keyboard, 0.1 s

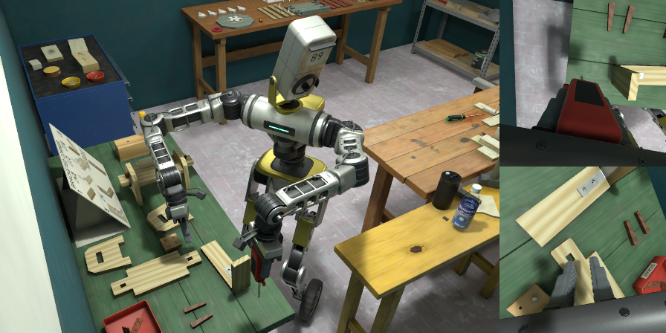R -187 1060 950, 25 87 -42, 10 -46 -88, 20. L 42 933 737, -8 100 -3, -39 0 92, 42. Base. Camera 1988, 1 63 78, 100 -1 0

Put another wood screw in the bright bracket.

R> a13 f6 w7 i4 e10 l3 L> x10
